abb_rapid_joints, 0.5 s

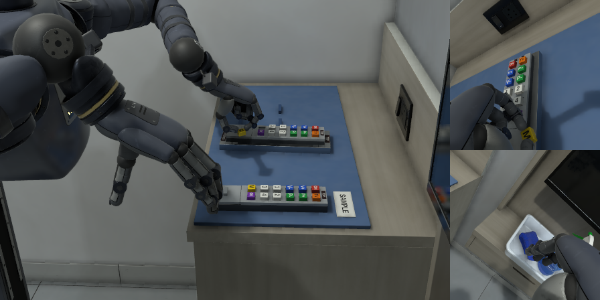R joints 102 104 -63 144 -85 86 -139, 318 -347 261, 0 0 -100, 100 0 0, 96, tips 15 -12 123, 21 106 124, 4 106 125, -13 107 122, -28 104 102. L joints 77 64 -94 140 35 -89 98, 426 233 61, 4 0 -100, -95 -30 -4, 5, tips 18 -32 107, 18 -60 109, 6 -45 63, -10 -42 57, -22 -41 52. Torso joints 612. Base. Camera 403 -959 643, -1 89 -47, 100 0 -3
T_ROB_R: MoveAbsJ [101.7,104.2,-63.4,143.8,-84.8,86.4,-139.2], vmax, fine, tool0;
T_ROB_R: g_MoveTo 96.0;
T_ROB_R: Set_thumb [15.0,-12.1,123.1];
T_ROB_R: Set_index [21.1,105.7,124.2];
T_ROB_R: Set_middle [4.0,106.3,125.3];
T_ROB_R: Set_ring [-12.5,106.7,121.6];
T_ROB_R: Set_little [-28.1,104.4,102.2];
T_ROB_L: MoveAbsJ [77.1,63.5,-94.1,140.3,35.2,-88.7,97.7], vmax, fine, tool0;
T_ROB_L: g_MoveTo 5.0;
T_ROB_L: Set_thumb [17.7,-32.2,106.8];
T_ROB_L: Set_index [18.0,-59.7,108.6];
T_ROB_L: Set_middle [6.4,-44.7,63.1];
T_ROB_L: Set_ring [-10.2,-41.5,56.7];
T_ROB_L: Set_little [-21.5,-41.0,51.6];
Set_torso [612.1];
Set_base [0.0,0.0,0.0];

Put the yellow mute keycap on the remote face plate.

T_ROB_R: MoveAbsJ [101.7,104.3,-63.5,143.8,-84.9,86.2,-139.3], vmax, fine, tool0;
T_ROB_L: MoveAbsJ [79.6,52.1,-92.9,125.9,49.1,-111.4,129.7], vmax, fine, tool0;
T_ROB_L: g_MoveTo 0.0;
T_ROB_L: Set_thumb [17.6,-38.4,103.6];
T_ROB_L: Set_index [19.5,-52.2,104.9];
T_ROB_L: Set_middle [6.4,-44.8,63.0];
T_ROB_L: Set_ring [-10.1,-42.4,55.8];
T_ROB_L: Set_little [-21.1,-40.9,51.6];
